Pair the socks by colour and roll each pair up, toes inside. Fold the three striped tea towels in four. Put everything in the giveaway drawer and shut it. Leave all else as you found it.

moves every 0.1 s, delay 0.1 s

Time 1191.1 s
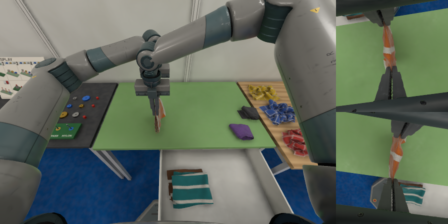C548 R488610350500600499600500502004e566511337 L488610381500600500400500498004e414555340 E500548

hold
hold
hold
hold
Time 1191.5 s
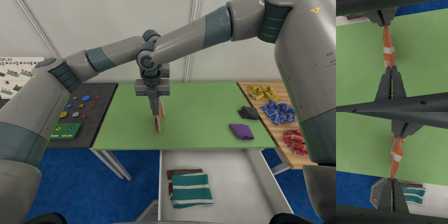C548 R488610350500600499600500502004e566511337 L488610381500600500400500498004e414555340 E500548

hold
hold
hold
hold
hold
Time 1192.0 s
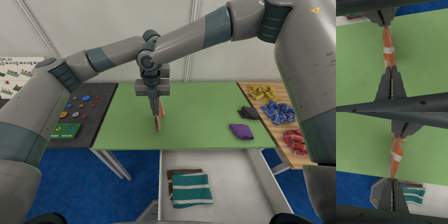C548 R488610350500600499600500502004e566511337 L488610381500600500400500498004e414555340 E500548

hold
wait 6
B495495500
B486487500
B476478500
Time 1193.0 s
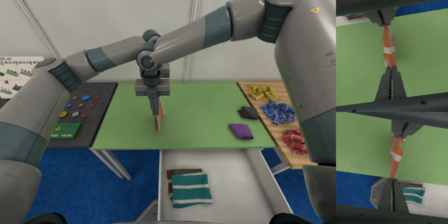C548 R489610349501600499600499502004e568511335 L488611380500600500400500498004e416554338 E500548

B468471500
B461465500
B456461500
B453458500
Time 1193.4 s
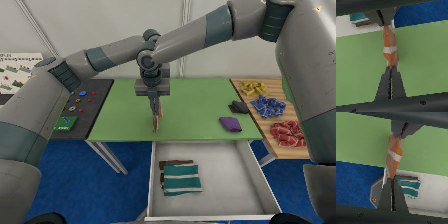C548 R488610349500600499600500502004e566511337 L488610380500600500400500498004e414554340 E500548

B452456500
B453457499
B456459499
B460463500
